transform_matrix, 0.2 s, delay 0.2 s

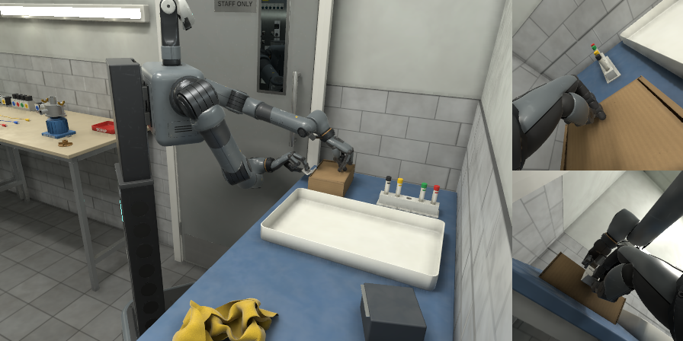R 560 -71 52, 63 -67 -39, 28 -28 92, 0, tips 17 41 121, 24 54 124, 6 53 123, -14 43 57. L 660 -190 80, 8 -10 -99, -70 70 -13, 0, tips 12 -55 117, 23 -35 118, 6 -48 66, -14 -43 56. Base. Camera -209 -1314 639, 37 85 -38, 92 -39 2
right matrix: 0.725 0.282 0.629 0.560 0.689 -0.276 -0.670 -0.071 -0.015 0.919 -0.395 0.052; gripper: 0.000; thumb: 0.017 0.041 0.121; index: 0.024 0.054 0.124; middle: 0.006 0.053 0.123; ring: -0.014 0.043 0.057
left matrix: -0.711 -0.699 0.076 0.660 -0.703 0.704 -0.104 -0.190 0.019 -0.128 -0.992 0.080; gripper: 0.000; thumb: 0.012 -0.055 0.117; index: 0.023 -0.035 0.118; middle: 0.006 -0.048 0.066; ring: -0.014 -0.043 0.056
base: 0.000 0.000 0.000

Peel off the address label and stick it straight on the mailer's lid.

right matrix: 0.725 0.283 0.628 0.561 0.689 -0.276 -0.670 -0.071 -0.016 0.918 -0.396 0.054; thumb: 0.018 0.046 0.120; index: 0.024 0.049 0.122; middle: 0.006 0.051 0.121; ring: -0.013 0.043 0.057
left matrix: -0.710 -0.701 0.073 0.661 -0.704 0.703 -0.100 -0.189 0.019 -0.122 -0.992 0.079; thumb: 0.019 -0.069 0.110; index: 0.022 -0.023 0.109; middle: 0.006 -0.046 0.064
